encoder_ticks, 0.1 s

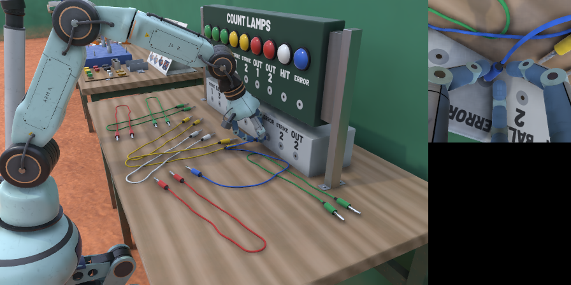R joints 15 10 92 11 40 -112, 590 -124 46, 42 -4 -91, -2 100 -5, 21, tips 0 -22 146, 15 9 146, -15 9 146. Torso joints 18. Base. Camera 113 -923 473, 35 83 -43, 91 -41 -3
2218,2157,3097,2176,2508,771,21,0,-22,146,15,9,146,-15,9,146,18,0,0,2048

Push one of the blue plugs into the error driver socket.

2226,2132,3139,2187,2496,756,35,0,-27,148,21,12,147,-21,12,147,18,0,0,2048
